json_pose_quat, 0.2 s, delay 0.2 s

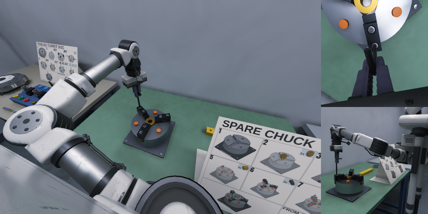R 640 311 256, 0 0 -100, -88 47 0, 8. Base. Camera 247 29 613, 67 25 -70, 35 -94 0
{"arm": {"position": [0.640, 0.311, 0.256], "rotation": [0.001, -0.513, 0.858, 0.000], "gripper": 0.008}, "base": [0.000, 0.000, 0.000]}

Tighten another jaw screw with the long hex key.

{"arm": {"position": [0.638, 0.314, 0.256], "rotation": [0.001, -0.065, 0.998, 0.003], "gripper": 0.000}}
